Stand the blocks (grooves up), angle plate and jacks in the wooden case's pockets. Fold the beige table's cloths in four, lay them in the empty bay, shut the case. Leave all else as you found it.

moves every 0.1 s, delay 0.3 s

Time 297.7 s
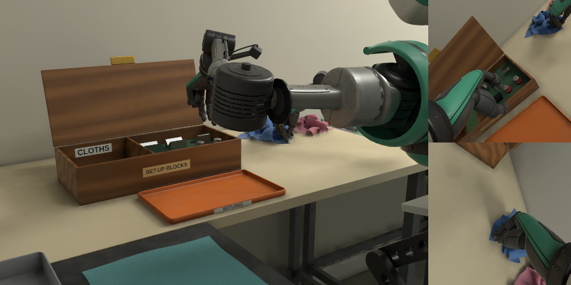C516 R560604635502599516401500511000t515548624i525547625m506546625r490543556l478542551e662552598 L499567550501600500536500407036t515478624i524428625m507427625r490459566l479461559e512534444

R500505480499506500500
R500505480499506499500
R500505480500507499500
R500505482500506499500
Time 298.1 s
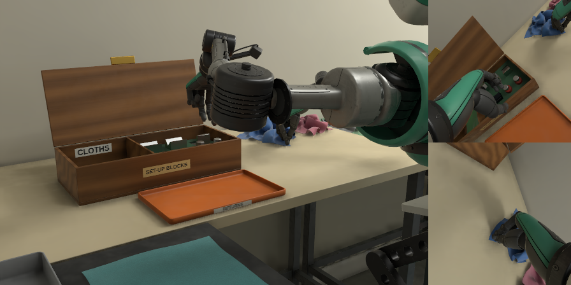C516 R559604628503599516402500520000t515548624i525547625m506546625r490543556l478542551e664552598 L499567550501600500536500407036t515478624i524428625m507427625r490459566l479461559e512534444

R500505485500505499500
R500505489499504499500
R500505492
hold
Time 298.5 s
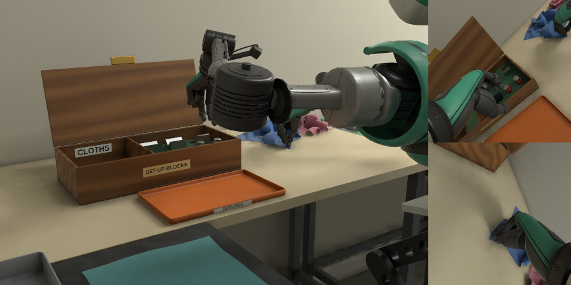C516 R559604620504599516404499528000t515548624i525547625m506546625r490543556l478542551e665552598 L499567550501600500536500407036t515478624i524428625m507427625r490459566l479461559e512534444

hold
R501505498
hold
hold
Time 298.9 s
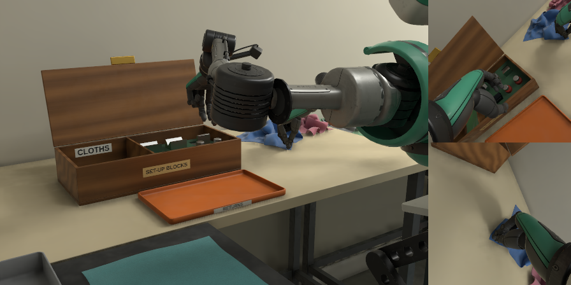C516 R559604617505599515405500532000t515548624i525547625m506546625r490543556l478542551e664552598 L499567550501600500536500407036t515478624i524428625m507427625r490459566l479461559e512534444

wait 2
R501504497500501499500
R500504493500502499500
R499504488500504500500
R499504483499505500500
R499504477499506499500
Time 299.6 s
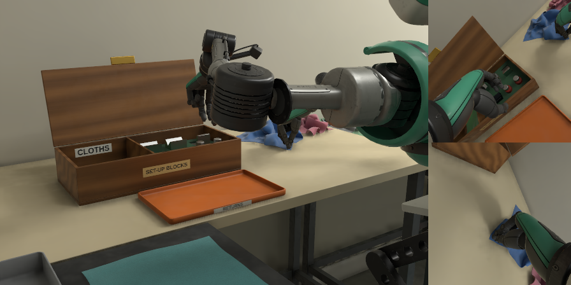C516 R559604617505599515405500532000t515548624i525547625m506546625r490543556l478542551e664552598 L499567550501600500536500407036t515478624i524428625m507427625r490459566l479461559e512534444

R498505473500508499500
R498505470500509499500
R498506470500509499500
R498506470499509499500
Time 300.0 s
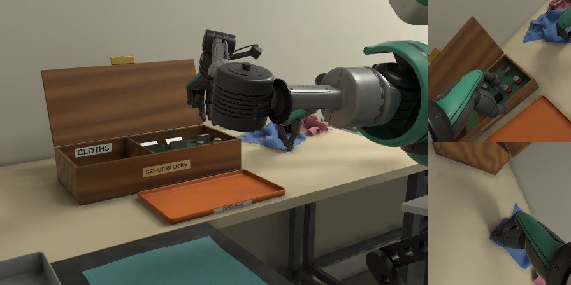C516 R558604611506599514407500538000t515548624i525547625m506546625r490543556l478542551e663553598 L499567550501600500536500407036t515478624i524428625m507427625r490459566l479461559e512534444

R498506470499509499500
R498506469499509499500
R498506469500508499500
R499506469500509499500
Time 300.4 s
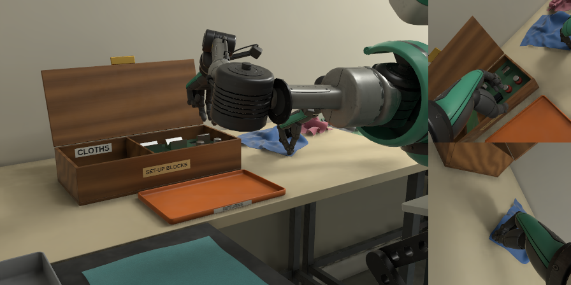C516 R557604600507599514413499549000t515548624i525547625m506546625r490543556l478542551e659554597 L499567550501600500536500407036t515478624i524428625m507427625r490459566l479461559e512534444

R498506469499509499500
R498506469499509499500
R498506470499508499500
R498506470500508499500
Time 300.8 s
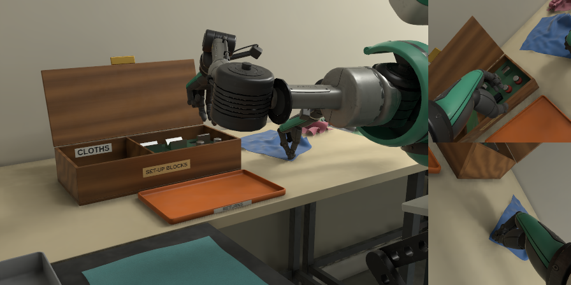C516 R556604588509599513419499559000t515548624i525547625m506546625r490543556l478542551e653556595 L499567550501600500536500407036t515478624i524428625m507427625r490459566l479461559e512534444

R499506471500509498500
R499505474500508498500
R499505479499506498500
R499505486499504499500
